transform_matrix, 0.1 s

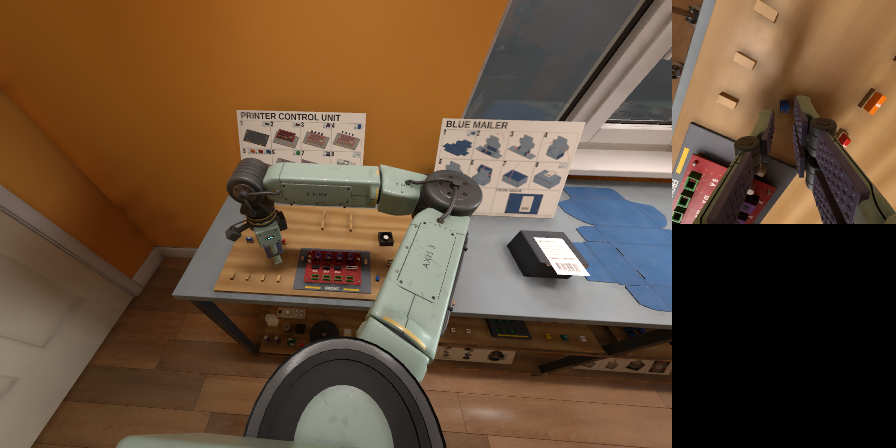R 574 194 51, 0 0 -100, 88 48 0, 17. Base. Head 4 48. Camera 235 5 567, 67 5 -74, 7 -100 0
matrix: -0.482 0.876 -0.003 0.574 0.876 0.482 0.000 0.194 0.002 -0.002 -1.000 0.051; gripper: 0.017
base: 0.000 0.000 0.000
head: 0.069 0.839

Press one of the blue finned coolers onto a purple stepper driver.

matrix: -0.481 0.877 -0.002 0.574 0.877 0.481 0.001 0.194 0.002 -0.001 -1.000 0.046
